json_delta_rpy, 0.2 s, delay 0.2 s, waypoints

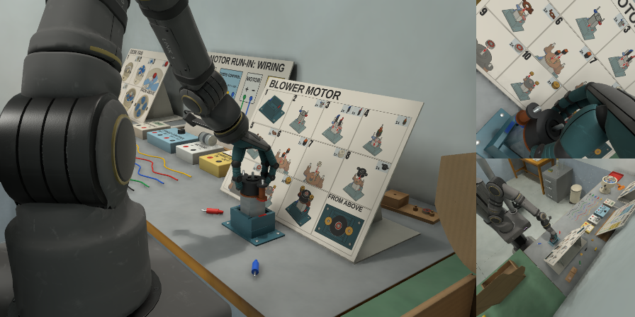R 452 232 104, 1 0 -100, 100 -7 1, 43, tips 13 10 105, 18 65 105, 3 65 106. Base. Camera -48 -418 411, 55 77 -30, 81 -58 -1

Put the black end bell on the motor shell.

{"arm": {"position": {"x": 0.1, "y": -0.5, "z": -0.1}, "grip": 0.61, "thumb": {"thumb_x": -0.2, "thumb_y": -3.6, "thumb_z": 0.0}, "index": {"index_x": 0.1, "index_y": 3.5, "index_z": 0.0}, "middle": {"middle_x": 0.0, "middle_y": 3.5, "middle_z": 0.0}}, "base": {"forward": -0.6, "left": 0.1, "turn_left": 0.0}}
